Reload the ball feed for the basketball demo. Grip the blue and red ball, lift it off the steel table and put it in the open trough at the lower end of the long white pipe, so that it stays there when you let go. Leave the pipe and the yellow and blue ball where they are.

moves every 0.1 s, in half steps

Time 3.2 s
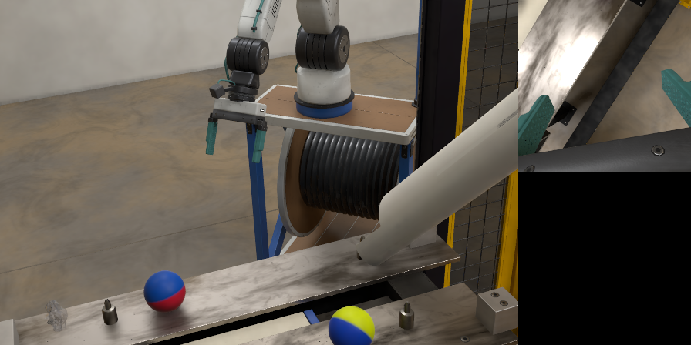C528 R471679597478588458411500546110

R438540419489500505500
R442542418491502505500
R442542418491500505500
R444544420491500505500
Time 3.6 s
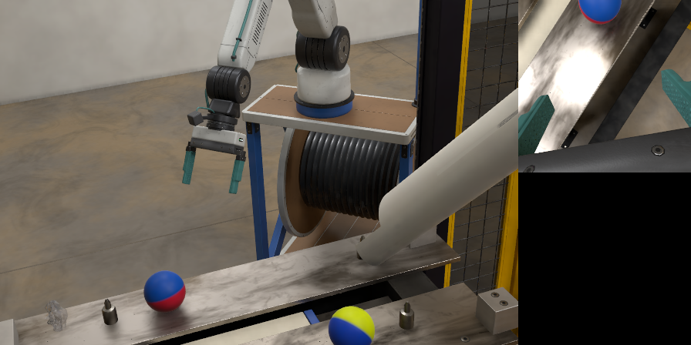C528 R459688579475584452411500546110

R446546420491500505500
R448548418493500505500
R448550420494500503500
R455548427494500503500
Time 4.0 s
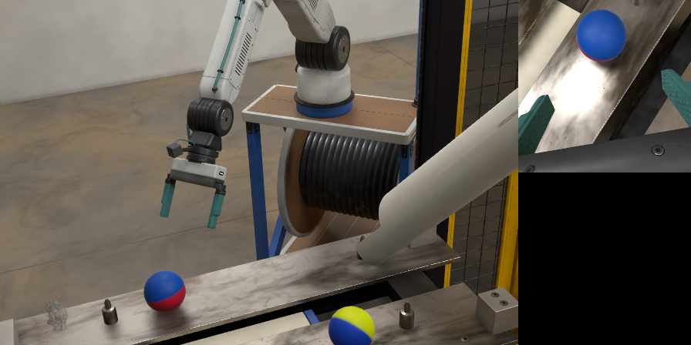C528 R447699562473582449411500546110

R462544436
R472534449
R480526464
R487514479
